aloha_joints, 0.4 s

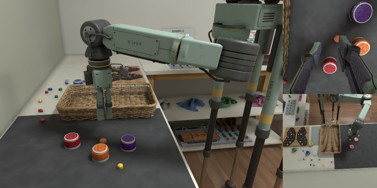R joints -53 99 82 100 80 96 134, 729 16 105, 0 0 -100, 5 100 0, 33. Torso joints 609. Base. Camera 868 635 437, -37 -84 -40, -92 40 0
[-0.922, 1.724, 1.436, 1.753, 1.393, 1.678, 2.336, 0.28, 0.609, 0.000, 0.000, 0.000]

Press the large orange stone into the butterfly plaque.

[-0.946, 1.667, 1.503, 1.729, 1.467, 1.622, 2.374, 0.28, 0.609, 0.000, 0.000, 0.000]
